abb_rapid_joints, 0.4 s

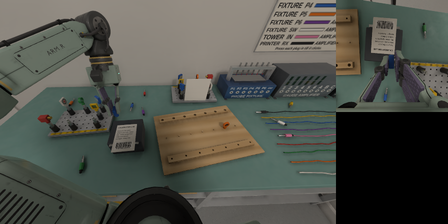R joints -66 117 75 99 -131 -115 -38, 597 89 148, -35 2 -94, 7 100 0, 12. Torso joints 568. Base. Camera 235 -20 451, 69 -18 -70, -25 -97 0
MoveAbsJ [-66.2,116.6,75.4,98.6,-131.4,-115.5,-37.7], vmax, fine, tool0;
g_MoveTo 12.4;
Set_torso [568.4];
Set_base [0.0,0.0,0.0];

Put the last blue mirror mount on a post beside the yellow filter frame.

MoveAbsJ [-66.7,120.8,80.2,95.1,-125.4,-115.3,-10.7], vmax, fine, tool0;
g_MoveTo 0.0;
Set_base [-0.2,0.0,0.0];
